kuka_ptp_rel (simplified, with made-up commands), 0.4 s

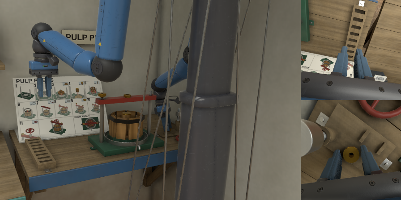R joints 1 16 47 -11 -74 -40, 439 -264 768, -20 -18 -96, -68 73 1, 42. L joints 25 -1 114 0 -113 -25, 388 357 1002, 0 0 -100, 0 100 0, 18. Torso joints 835. Base. Camera -804 650 1270, 82 -53 -23, -53 -85 5

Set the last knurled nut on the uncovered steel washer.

R: PTP_REL {A1 -0.03, A2 0.19, A3 -0.42, A4 -0.04, A5 0.17, A6 0.06}
R: GRIP(2.1)
L: PTP_REL {A1 -0.02, A2 0.04, A3 -0.06, A4 -0.01, A5 0.01, A6 0.01}
